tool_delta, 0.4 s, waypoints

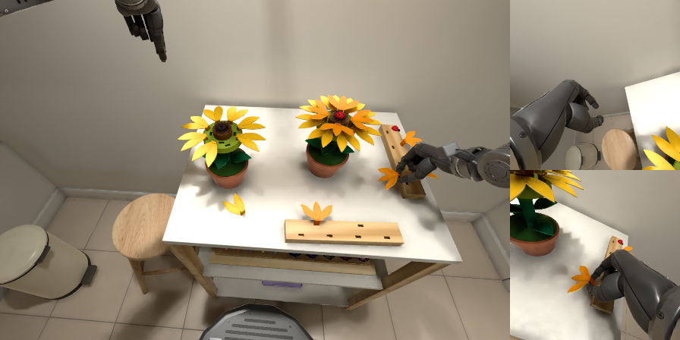R 378 503 368, -30 95 2, 8 1 100, 1, tips 15 34 124, 16 58 125, 6 43 72, -10 41 64, -21 40 58. L -212 265 545, 0 100 0, 27 0 -96, 8, tips 15 -31 125, 16 -63 126, 7 -44 74, -10 -41 66, -21 -39 59. Base. Head 5 49. Camera 1359, 0 79 61, 100 1 0

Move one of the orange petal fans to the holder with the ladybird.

R496500509500500500499t501502500i500499500m500500500r500500500l501500501 L500500500500500500499t500500500i500500500m500500500r500500499l500500500 B500500500
